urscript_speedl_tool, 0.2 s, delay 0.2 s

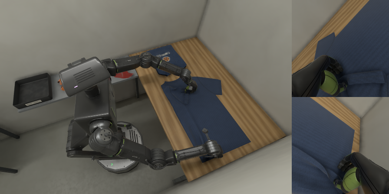R 402 1018 223, -19 98 -3, 97 19 18, 31, tips 15 23 124, 21 70 125, 4 70 125, -12 70 122, -28 71 109. L 342 1014 691, -16 99 -2, -97 -16 -15, 31, tips 15 -23 124, 21 -69 125, 4 -70 125, -12 -70 122, -28 -72 109. Base. Camera 1042, -1 84 53, 100 1 0

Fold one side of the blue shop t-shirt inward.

speedl(in_tool([0.010, 0.045, -0.007, -0.21, -0.02, 0.00]), a=5) # right
rq_move(174) # right
set_thumb([0.000, 0.000, 0.000]) # right
set_index([0.000, 0.000, 0.000]) # right
set_middle([0.000, 0.000, 0.000]) # right
set_ring([0.000, 0.000, 0.000]) # right
set_little([0.000, 0.000, 0.000]) # right
speedl(in_tool([-0.014, -0.049, -0.005, 0.22, 0.04, 0.00]), a=5) # left
rq_move(175) # left
set_thumb([0.000, 0.000, 0.000]) # left
set_index([0.000, 0.000, 0.000]) # left
set_middle([0.000, 0.006, 0.000]) # left
set_ring([0.000, 0.000, 0.000]) # left
set_little([0.000, 0.000, 0.000]) # left
set_base([0.000, 0.000, 0.00])
